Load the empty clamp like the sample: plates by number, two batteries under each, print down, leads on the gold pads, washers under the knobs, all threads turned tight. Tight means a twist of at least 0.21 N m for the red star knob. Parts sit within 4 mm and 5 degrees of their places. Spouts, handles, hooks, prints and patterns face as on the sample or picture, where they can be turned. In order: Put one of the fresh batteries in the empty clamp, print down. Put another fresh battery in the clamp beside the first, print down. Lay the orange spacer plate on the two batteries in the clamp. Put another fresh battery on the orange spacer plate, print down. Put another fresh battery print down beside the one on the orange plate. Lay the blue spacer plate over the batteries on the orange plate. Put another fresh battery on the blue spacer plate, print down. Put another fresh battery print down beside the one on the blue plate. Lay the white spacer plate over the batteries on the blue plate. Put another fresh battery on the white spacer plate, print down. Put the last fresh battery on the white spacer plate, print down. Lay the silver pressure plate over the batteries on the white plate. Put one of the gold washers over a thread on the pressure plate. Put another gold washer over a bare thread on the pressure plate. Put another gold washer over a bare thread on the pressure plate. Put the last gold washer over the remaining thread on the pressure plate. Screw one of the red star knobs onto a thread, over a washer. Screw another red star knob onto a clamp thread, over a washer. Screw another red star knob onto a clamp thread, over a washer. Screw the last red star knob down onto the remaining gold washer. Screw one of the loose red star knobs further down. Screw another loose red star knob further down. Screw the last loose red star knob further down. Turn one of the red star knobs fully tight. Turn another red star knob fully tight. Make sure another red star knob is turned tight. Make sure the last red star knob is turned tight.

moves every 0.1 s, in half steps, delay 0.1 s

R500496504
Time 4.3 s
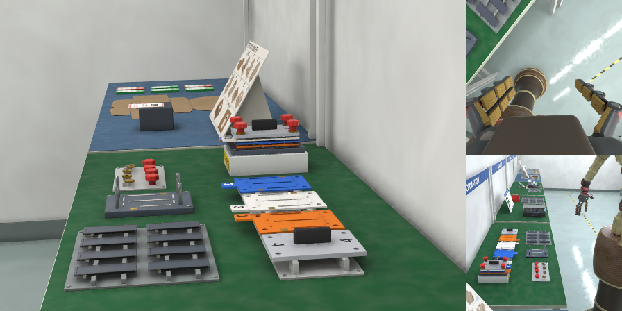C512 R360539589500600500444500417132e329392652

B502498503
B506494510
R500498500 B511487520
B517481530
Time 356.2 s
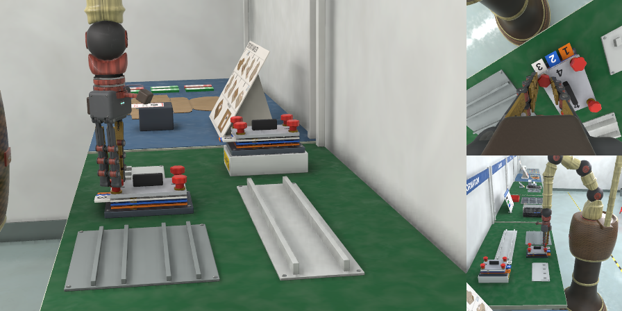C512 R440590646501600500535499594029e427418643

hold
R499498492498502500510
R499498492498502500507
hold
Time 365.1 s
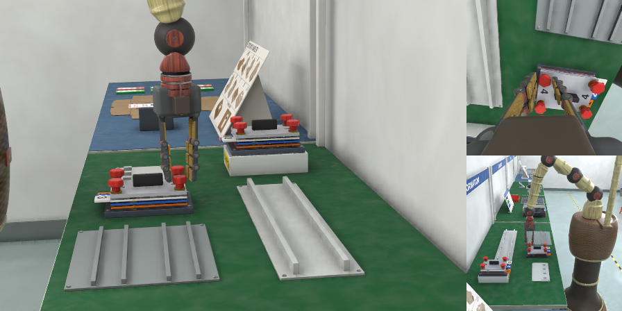C512 R473590648499600501405500468036e438422642

R500482500500474500500
R498486504500474500500
R495492518500476500500
R493494536500476500500
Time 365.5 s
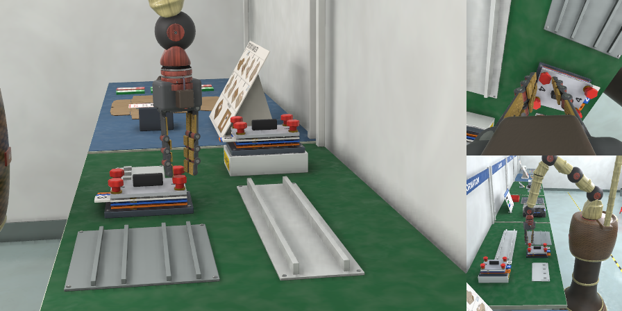C512 R473587649499600501413500451036e437420643

R492496558500476500500
R491496570502476500500
R491498572502476500500
R492498562500474500500
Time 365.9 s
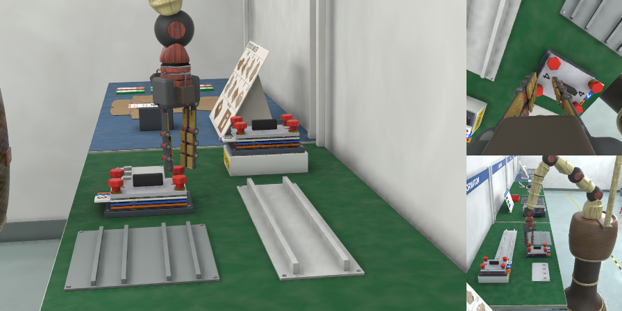C512 R471587662499600501422500437036e435420650

R493498540500474500500
R497500520502476500500
R498504504502476500500
R498508498502476500500
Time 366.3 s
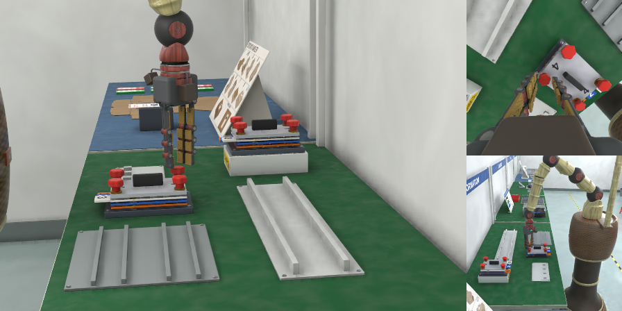C512 R471587669499600500435500424036e434421657

R498510498500476500500
R498510498500476500500
R496508500500476500500
R496504498502476498500
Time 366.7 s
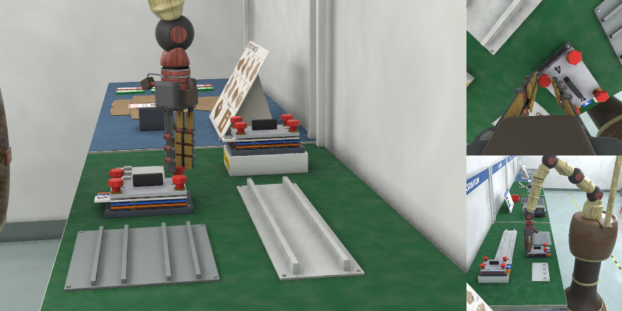C512 R471590669498600500449499414036e435423657

R498500498
R498498496500494500500
R498498498
hold
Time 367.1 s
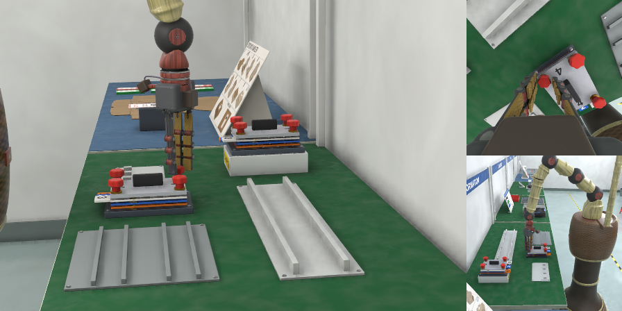C512 R470591669499600501457500410036e436424657

hold
hold
R498496498500500500483
hold
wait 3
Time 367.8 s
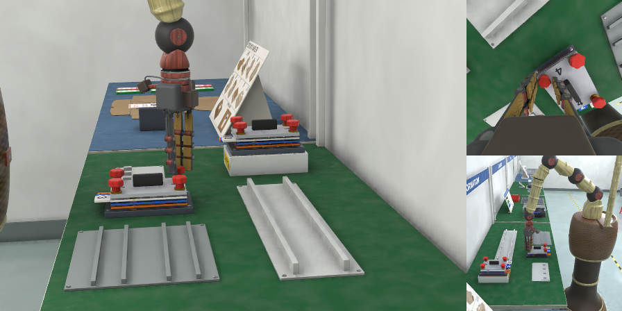C512 R470591669498600500457500410036e436424658

hold
hold
hold
R500496500502522498500
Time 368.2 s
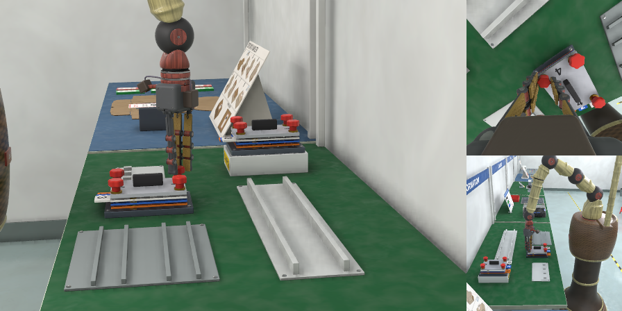C512 R470591669498600500457499410029e436424658

R500496500502558498500
R500496500500588500500
R500496500500600500500
R500496498500584498500
